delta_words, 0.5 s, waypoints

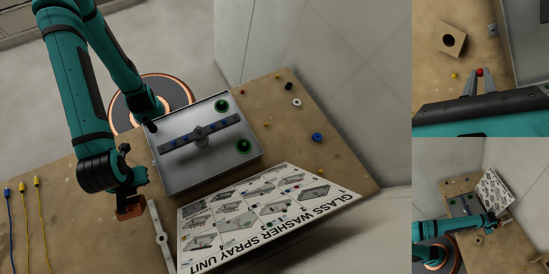R -256 646 84, 0 100 0, 96 0 28, 15. Camera 712, -5 93 36, 100 6 0

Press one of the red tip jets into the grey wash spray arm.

R right 57 up 81 away 81 tipaway 0 close 15
